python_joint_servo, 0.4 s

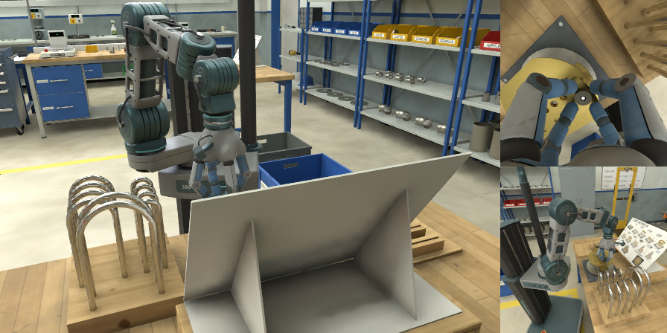R joints 46 -87 10 105 0 64 -166, 443 116 171, 0 0 -100, -88 -47 0, 33, tips 0 -26 157, 25 0 157, 0 26 157, -26 0 158. Torso joints 573. Base. Camera 1240 204 561, -93 -3 -37, -2 100 -2
arm.servo_j([0.801, -1.524, 0.181, 1.837, 0.003, 1.124, -2.906])
arm.gripper.move(0.033)
arm.move_thumb(0.000, -0.026, 0.157)
arm.move_index(0.025, 0.000, 0.157)
arm.move_middle(0.000, 0.026, 0.157)
arm.move_ring(-0.026, 0.000, 0.158)
torso.move(0.573)
base.move(0.000, 0.000, 0.000)

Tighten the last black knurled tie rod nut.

arm.servo_j([0.801, -1.523, 0.181, 1.837, 0.003, 1.124, -2.904])
arm.gripper.move(0.008)
arm.move_thumb(0.000, -0.019, 0.157)
arm.move_index(0.017, 0.000, 0.157)
arm.move_middle(0.000, 0.017, 0.157)
arm.move_ring(-0.019, 0.000, 0.158)
